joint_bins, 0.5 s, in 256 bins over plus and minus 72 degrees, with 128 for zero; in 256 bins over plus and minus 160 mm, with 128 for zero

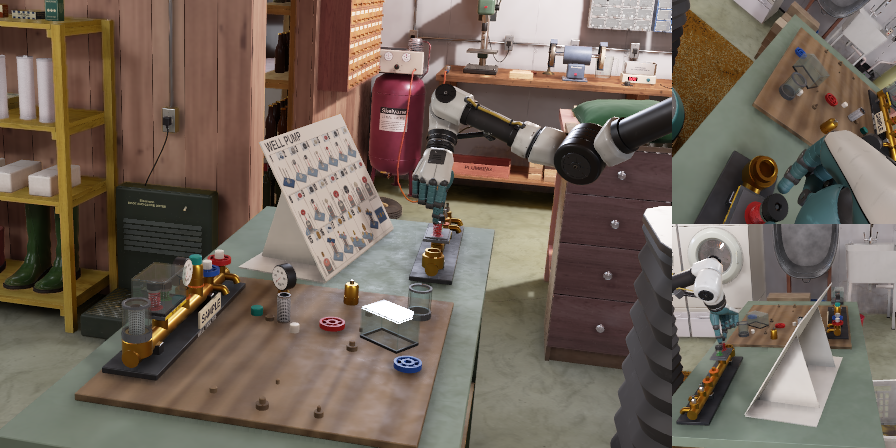R joints 44 33 62 64 -111 -86, 503 -399 1003, 0 0 -100, 10 100 0, 16, tips 15 25 124, 15 69 125, 7 43 74, -10 40 66, -22 40 59. Torso joints 446. Base. Camera 418 1358 1482, 16 -95 -28, -98 -18 4

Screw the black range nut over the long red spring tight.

129 128 127 128 128 127 31 128 131 128 128 124 128 128 128 128 128 128 128 128 128 128 128 128 128 128
